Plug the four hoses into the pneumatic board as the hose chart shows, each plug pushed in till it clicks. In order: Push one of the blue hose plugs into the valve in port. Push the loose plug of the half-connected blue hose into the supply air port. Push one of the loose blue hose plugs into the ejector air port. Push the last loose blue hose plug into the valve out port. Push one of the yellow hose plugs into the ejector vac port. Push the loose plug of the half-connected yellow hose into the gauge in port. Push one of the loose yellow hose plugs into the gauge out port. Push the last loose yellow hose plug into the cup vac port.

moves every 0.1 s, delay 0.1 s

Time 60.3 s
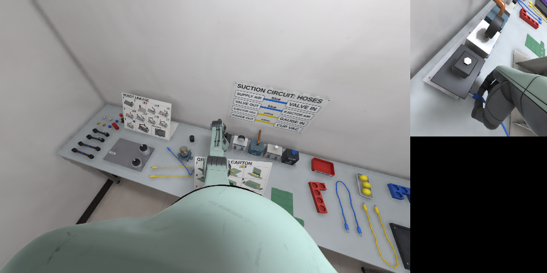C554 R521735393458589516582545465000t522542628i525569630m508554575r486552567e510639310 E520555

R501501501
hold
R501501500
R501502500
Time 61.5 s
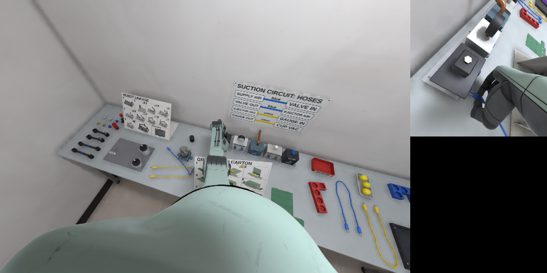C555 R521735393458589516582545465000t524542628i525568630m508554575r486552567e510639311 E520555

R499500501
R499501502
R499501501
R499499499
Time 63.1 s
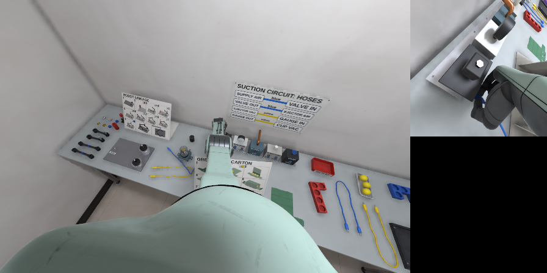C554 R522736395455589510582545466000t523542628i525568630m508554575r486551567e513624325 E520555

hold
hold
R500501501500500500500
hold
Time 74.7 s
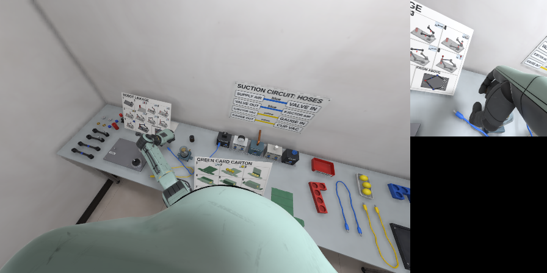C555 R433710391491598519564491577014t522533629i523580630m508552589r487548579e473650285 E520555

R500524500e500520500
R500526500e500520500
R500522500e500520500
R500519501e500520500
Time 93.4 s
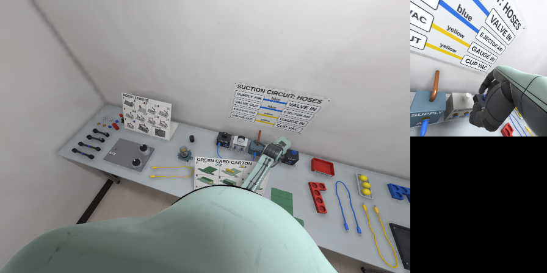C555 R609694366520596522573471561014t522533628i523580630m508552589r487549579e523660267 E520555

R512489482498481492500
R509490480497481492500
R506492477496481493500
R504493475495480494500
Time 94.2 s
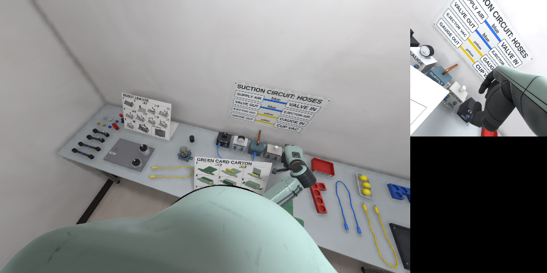C555 R613686344527593525515471594014t522533628i523580630m508552589r487549579e526661258 E520555

R494497456489473494500
R493497458489474495500
R493499465490477496500
R494500474492483497500
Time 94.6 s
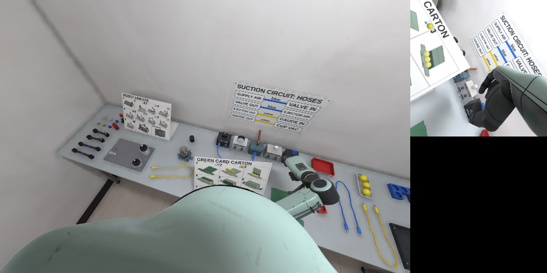C555 R611685326528593523474485595014t522533628i523580630m508552589r487549579e530660255 E520555

R496500484495489498500
R498500493497495500500
hold
hold
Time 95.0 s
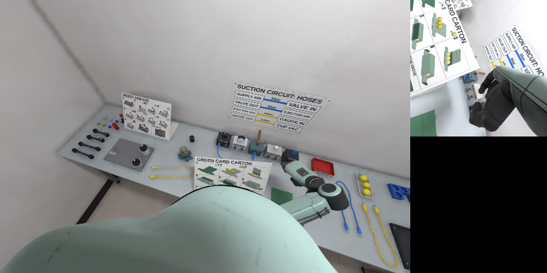C555 R609685320528594521461491591014t522533628i523580630m508552589r487549579e533660254 E520555

hold
B500500499
B499500495
B499500489
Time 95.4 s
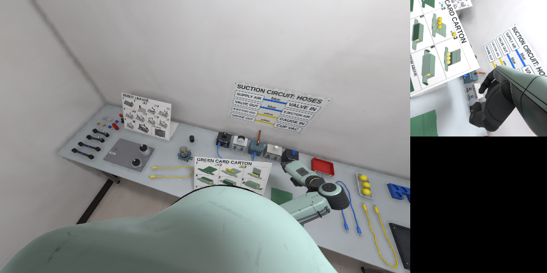C555 R609685320528594521461491592014t522533628i523580630m508552589r487549579e533659254 E520555

B498500483
B497500478
R501500499 B497500473
B496500467
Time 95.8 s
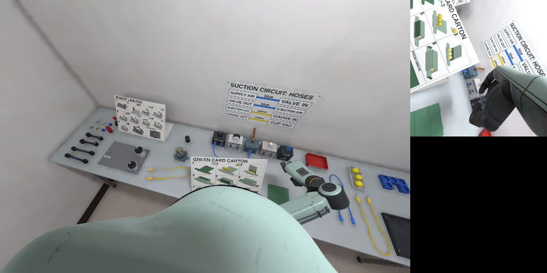C555 R609685320527594520461491592014t522533628i523580630m508552589r487549579e533659254 E520555

B495500463
B495500459
B495500454
B494500449
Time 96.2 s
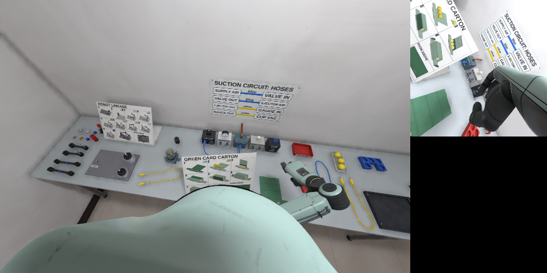C555 R609685320527594521461491592014t522533628i523580630m508552589r487549579e533659255 E520555

R500500499 B493500446
B493500443
B493500440
B492501437
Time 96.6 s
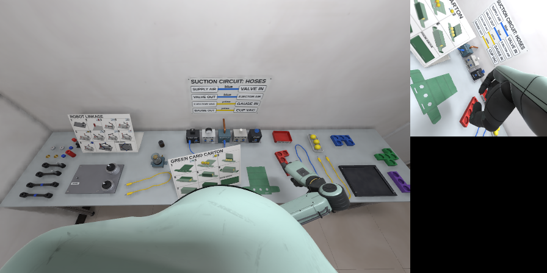C555 R609685319527594521461491592014t522533628i523580630m508552589r487549579e533659255 E520555

B492501435
B492501433
B492501432
B492501431
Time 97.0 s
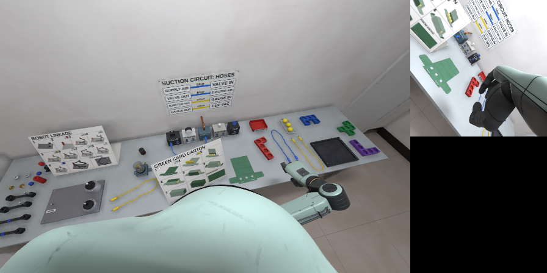C555 R609685319527594521461491592014t522533628i523580630m508552589r487549579e533659255 E520555

B492501431
B491501431
B491501432
B492501433
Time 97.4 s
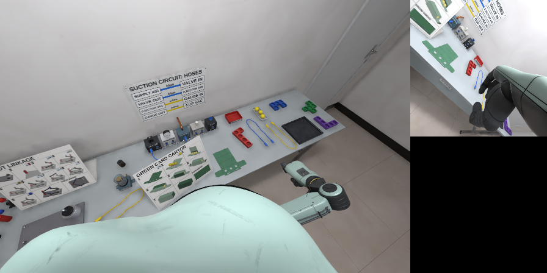C555 R609685319527594521461491592014t522533628i523580630m508552589r487549579e533659255 E520555

B492501434
B492501436
B493501438
B493501440
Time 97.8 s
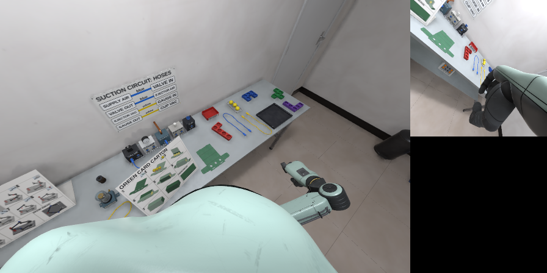C555 R609685319527594521461491592014t522533628i523580630m508552589r487549579e533659255 E520555

B493501444
B494501447
B494501451
R500500501 B495501455
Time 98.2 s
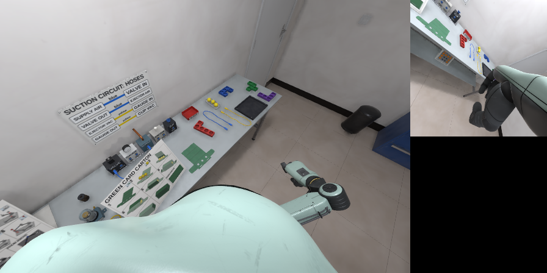C555 R609685319527594521461491592014t522533628i523580630m508552589r487549579e533659255 E520555

B495500460
B496500463
B496500468
B497500473
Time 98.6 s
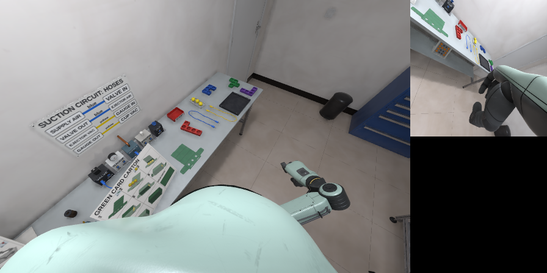C555 R609685320527594521461491592014t522533628i523580630m508552589r487549579e533659255 E520555

B498500479
R499500501 B498500484
R499500502 B499500490
hold
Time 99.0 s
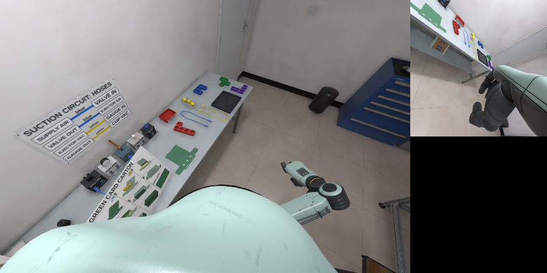C555 R609685320527594521461491592014t522533628i523580630m508552589r487549579e533659254 E520555

B503500502
B509500508
B517501515
B524501522
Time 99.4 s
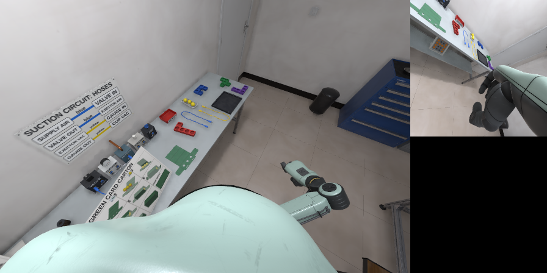C554 R609684320528594521461491592014t522533628i523580630m508552589r487549579e534659254 E520555

B531501527
R500501503 B537501532
B543502539
R499500501 B549502546
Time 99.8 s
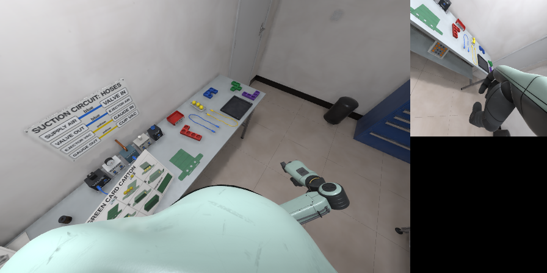C554 R609685320527594521461491592014t522533628i523580630m508552589r487549579e533659252 E520555

B553502549
B557503553
B559503557
R499500501 B561503558
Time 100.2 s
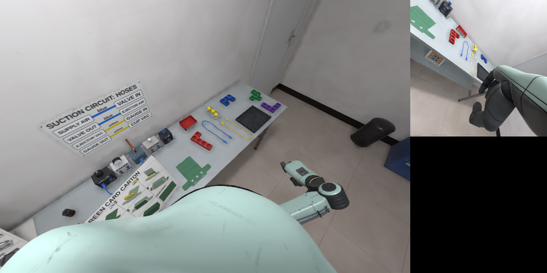C555 R609685320527594521461491592014t522533628i523580630m508552589r487549579e532659250 E520555

B562504559
B563504560
B562504557
B559503555
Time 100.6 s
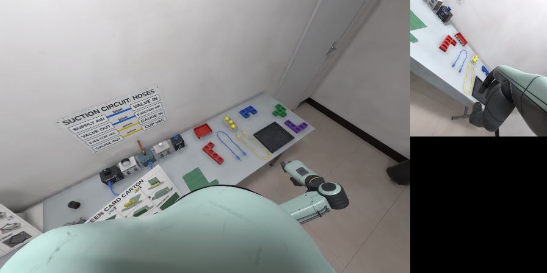C555 R609685320527594521461491592014t522533628i523580630m508552589r487549579e532659250 E520555

B557503553
B553503551
B549503547
B544502541
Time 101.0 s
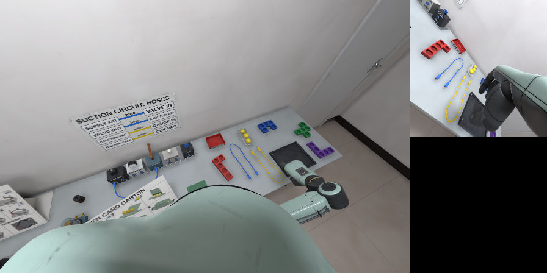C555 R609685320527594520461492592014t522533628i523580630m508552589r487549579e533659251 E520555

B539502535
R500499498 B532502529
B525501522
B518501514
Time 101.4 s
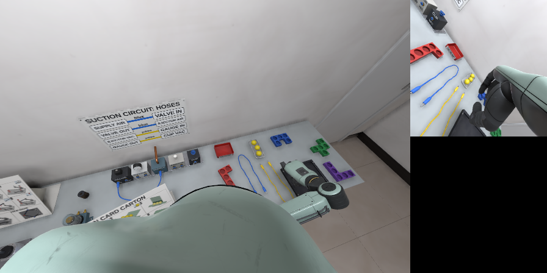C555 R609685320527594520461492592014t522533628i523580630m508552589r487549579e533659252 E520555

R500499497 B510501508
hold
hold
hold
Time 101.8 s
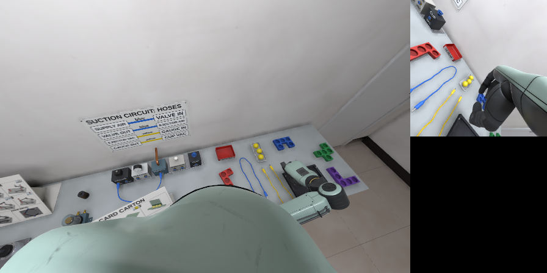C555 R609685320527594520461492592014t522533628i523580630m508552589r487549579e533659254 E520555

hold
hold
hold
hold
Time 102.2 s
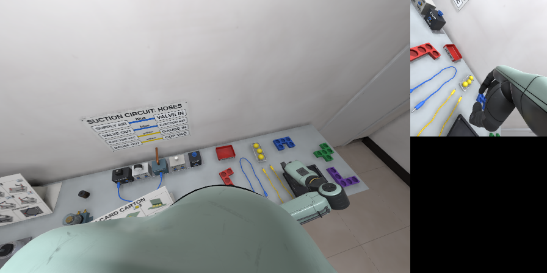C555 R609685320527594521461491592014t522533628i523580630m508552589r487549579e533659254 E520555

hold
R494509498498493499500 B500500500
R488519497496485498500
R483528496494479497500
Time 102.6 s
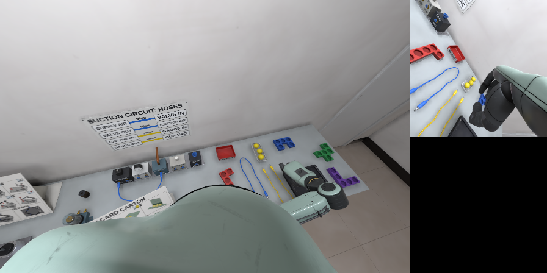C555 R607688319527594521454494589014t522533628i523580630m508552589r487549579e533659254 E520555

R480532495492476496500
R478535494492474496500
R477536493492472496500
R477539494492472496500
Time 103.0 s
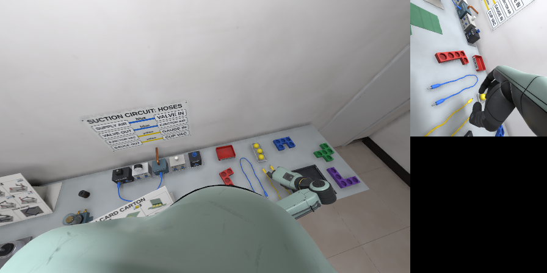C555 R598702317525595520425506565014t522533628i523580630m508552589r487549579e533659255 E520555

R477541494492473496500
R477543494491472497500
R478542494491472497500
R480537493492474498500
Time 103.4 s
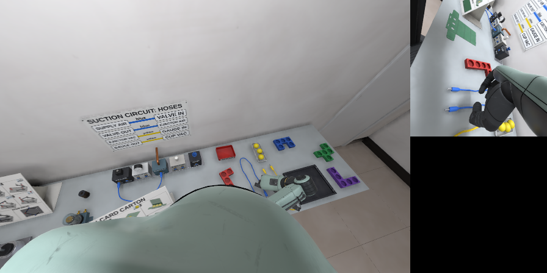C555 R588721314522596518405517526014t522533628i523580630m508552589r487549579e531660258 E520555

R482531492492477500500
R487522494493481501500
R492514495495486502500
R497507498497492501500
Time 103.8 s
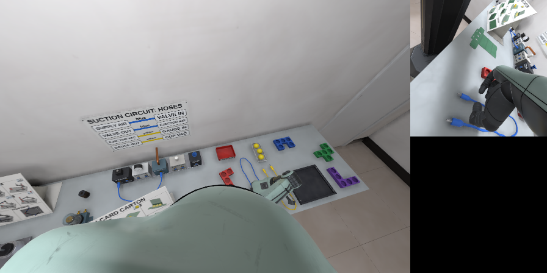C555 R581734311517597515402518492014t522533628i523580630m508552589r487549579e531659262 E520555

hold
hold
hold
R500506498497501504500
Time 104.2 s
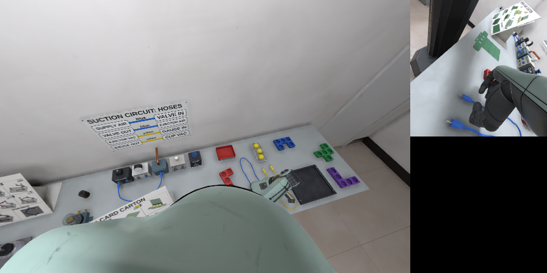C555 R581735311516598514402518487014t522533628i523580630m508552589r487549579e532658263 E520555

R501513497493501509500
R502516497491500510500
R502516497493500508500
R501516497495500506500
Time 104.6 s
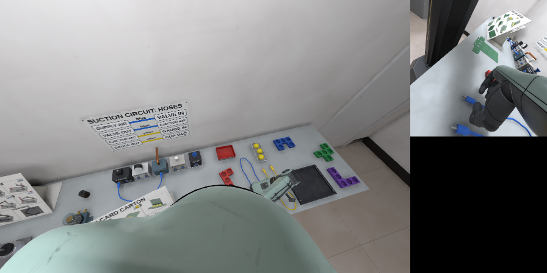C555 R580741309504600504401505487014t522533628i523580630m508552589r487549579e540654268 E520555

R500515498497500503500
R499513499t500501500i500498500
R499508500t500505500i500495500
hold
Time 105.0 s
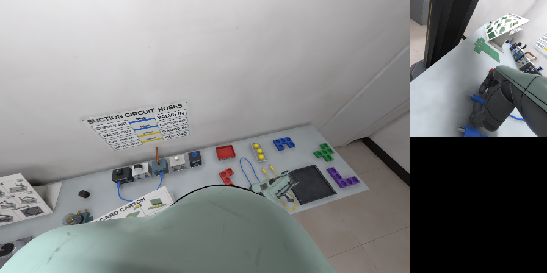C555 R580747308500600500401500487013t522534628i523579630m508552589r487549579e548649274 E520555

Ri500495500
Ri501495500
Rt500501500i501495500
Rt500502500i501495500
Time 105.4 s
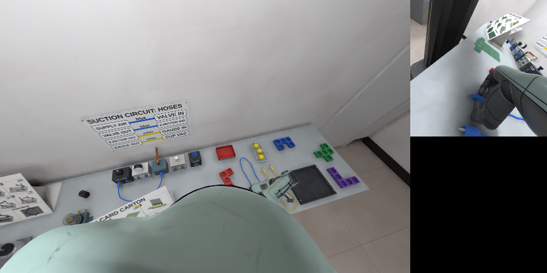C555 R580747308500600500401500487005t522538628i524572631m508552589r487549579e548649274 E520555

Rt500503500i500495500
Rt500499500i499500500
Rt501507497i501493496m500500498r500500499
Rt502516491i503485490m500500496r500500496
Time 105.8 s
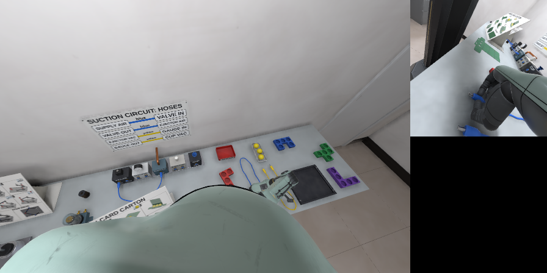C555 R580747308500600500401500487003t522539629i524569631m508552589r487549579e548649274 E520555

Rt503522487i505480486
Rt502521489i504481487m500500496r500500496
Rt503521490i505479487m500500496r500500497
R500498500m500500496r500500497
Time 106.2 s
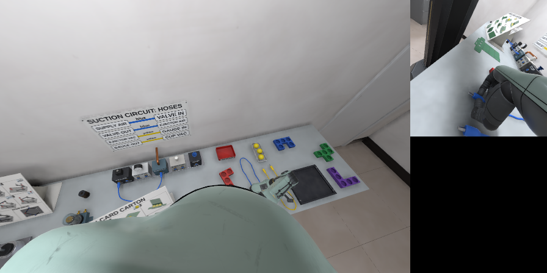C555 R580747308500600500401500487000t523542627i525568630m508553584r487549575e548649274 E520555

R499491499501501499500m500500496r500501497
R498484499502501498500i505478486m500500496r500501497
R497481499503500497500
R496482499505500495500m500500497r500501497
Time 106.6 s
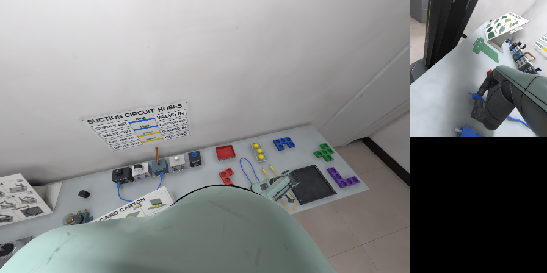C555 R580742308502600503401503487000t523542627i524568631m508553579r487550571e544652271 E520555

R495484498506501493500
R494485497507501493500m500501498r500501498
R493485498507501493500
R493485498507501492500
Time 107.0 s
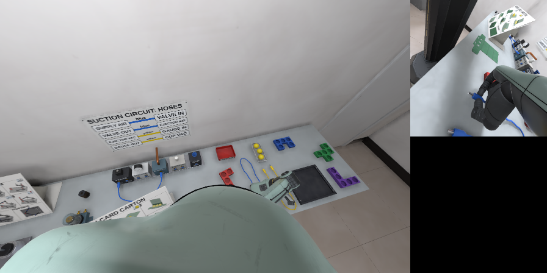C555 R578735308512599512402514489000t523542627i524568631m508553577r486551568e532658263 E520555

R493483498508501492500
R492476497509502492500
R491471497510502491500
R490469497511501490500
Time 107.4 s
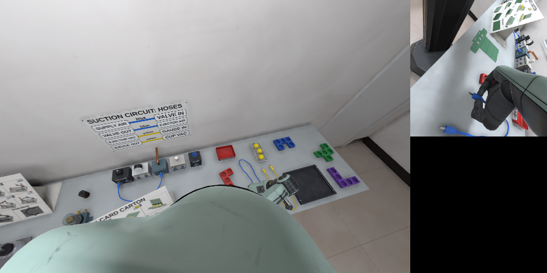C555 R575725307525594524404527494000t523542628i524568631m508554576r486551568e520662254 E520555

R489465497511501490500
R487459497512502491500
R486455496513502491500
R484450496513502491500
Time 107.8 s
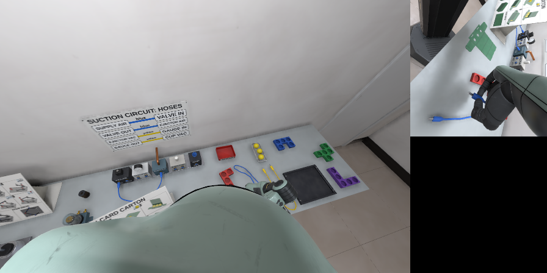C555 R571708306539584539409541503000t523542628i524568631m508554576r486551568e506664245 E520555

R480446497513503493500
R472448501511506499500
R465453506508509505500
R460465514504511510500
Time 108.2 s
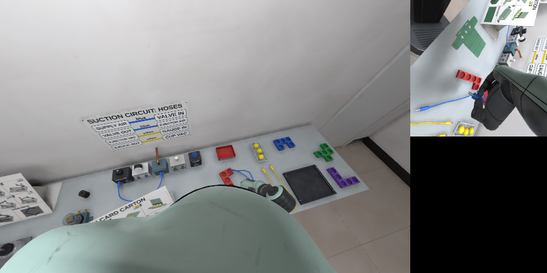C555 R561685307547574549412545517000t523542628i524568631m508554576r486551568e495664238 E520555

R458477521501513514500
R459484524499514516500
R461487525498515517500t502520489i505478484r500501499
R463490526498516517500
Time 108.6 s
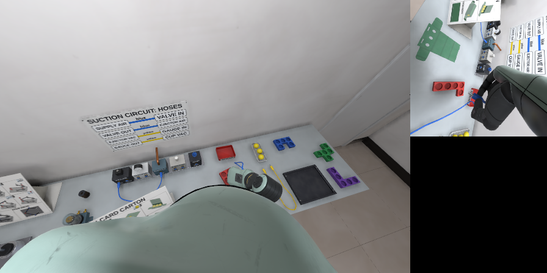C555 R542675315541582539411528536000t523542628i524568631m508554576r486551568e495664235 E520555

R464491527497516516500
R465491527496517516500
R465491527495518516500
R465491527494519515500
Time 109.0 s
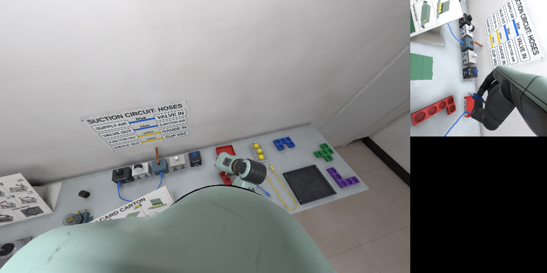C555 R526672325529593524419511557000t523542628i525568631m508554576r486552567e500664238 E520555

R465491526494520515500
R465491524494522514500
R465492522493524513500
R465493519493525513500
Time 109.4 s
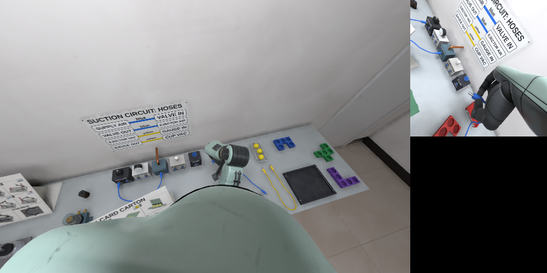C555 R510668335515599506440504580000t523542628i525568631m508554576r486552567e504664246 E520555

R466495515494526512500
R467498510494528510500
R468502505494529509500
R469508501495529508500
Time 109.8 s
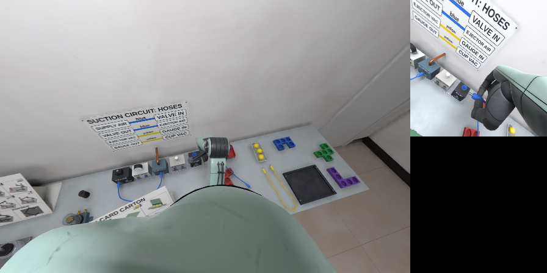C555 R495667340498600493477507597000t522542628i525568631m508554576r486552567e504664251 E520555

R470514499494529508500
R471521498494529507500
R473527498493529506500
R473533497492529506500
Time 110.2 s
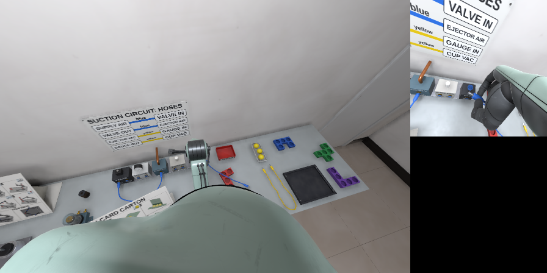C555 R481674340483598487520516597000t522542628i525568631m508554576r486552567e503664249 E520555

R473538496492530506500
R474544495492529506500
R475548495491529506500
R476552494491529505500
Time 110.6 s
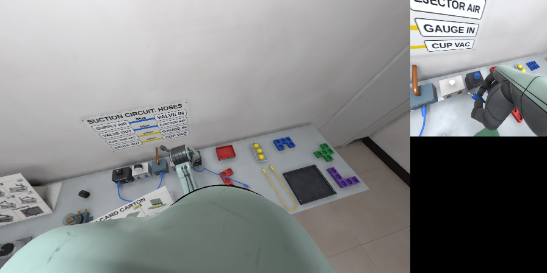C555 R469692338468594486557531576000t522542628i525568631m508554576r486552567e502664247 E520555

R477554493491528505500
R478555492491527505500
R479554492491526505500
R483548493493523505500
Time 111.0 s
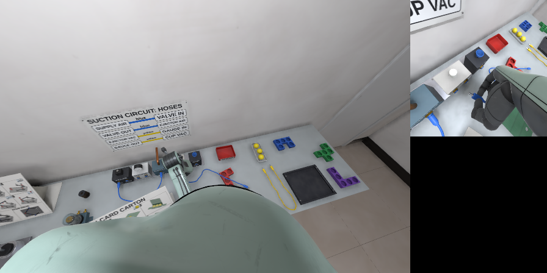C555 R458717335456589489580545541000t522542628i525568631m508554576r486552567e501664249 E520555

R487540494494518504500
R491530499496512503500
R494520506
R497511508500502500500
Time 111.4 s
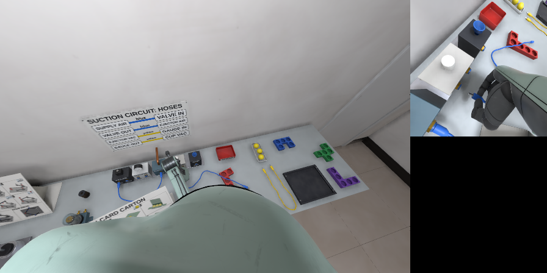C555 R452733334449586493584551518000t522542628i525568631m508554576r486552567e498664252 E520555

R499504505500501500500
hold
hold
Rt502520490i505478483
